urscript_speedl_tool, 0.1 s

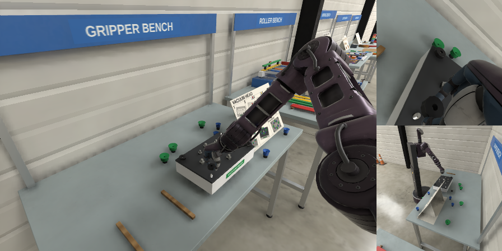R 74 478 577, 0 100 -1, -60 1 80, 14, tips 13 20 104, 12 56 105, 6 38 52, -9 36 47, -18 35 42. Base. Camera 635, -1 47 88, 100 3 0

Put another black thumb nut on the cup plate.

speedl(in_tool([-0.011, -0.003, 0.076, 0.00, 0.00, 0.00]), a=5)
rq_move(253)
set_thumb([0.000, 0.000, 0.000])
set_index([0.000, 0.000, 0.000])
set_middle([0.000, 0.000, 0.000])
set_ring([0.000, 0.000, 0.000])
set_little([0.000, 0.000, 0.000])
set_base([0.000, 0.000, 0.00])
